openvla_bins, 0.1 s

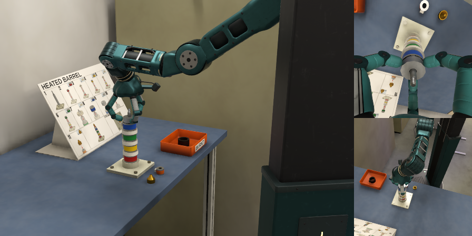R -158 12 1476, -1 95 31, -55 26 -79, 41, tips 0 -29 135, 25 14 136, -25 14 136. Base. Camera 652, 0 -95 -32

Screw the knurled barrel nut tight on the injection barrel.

128 128 128 128 87 114 73 128 128 128 128 128 128 128 128 128 128 128 128
